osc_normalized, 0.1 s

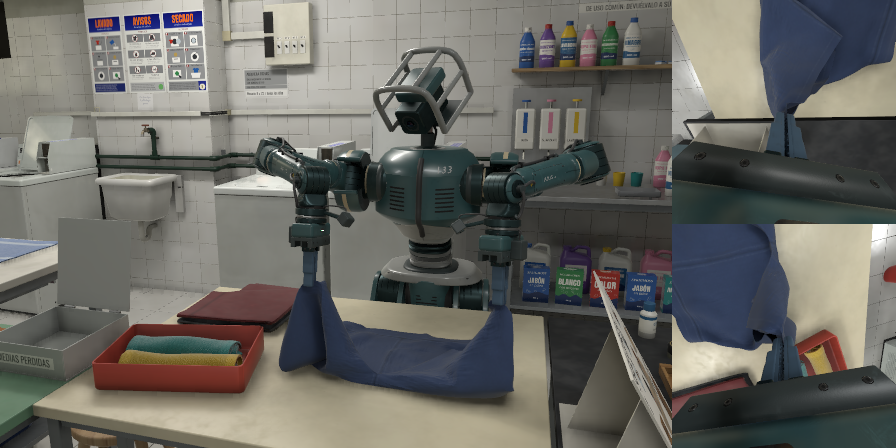R 588 -152 1015, 18 0 -98, 98 -1 18, 3. L 585 233 1011, 17 1 -99, -93 33 -16, 2. Base. Camera 1692 272 1397, -93 -31 -22, -31 95 -2

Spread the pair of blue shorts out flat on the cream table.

[0.038, 0.013, -0.059, 0.000, 0.000, 0.000, 0.96, 0.035, -0.019, -0.064, 0.000, 0.000, 0.000, 1.00, 0.000, 0.000, 0.000]
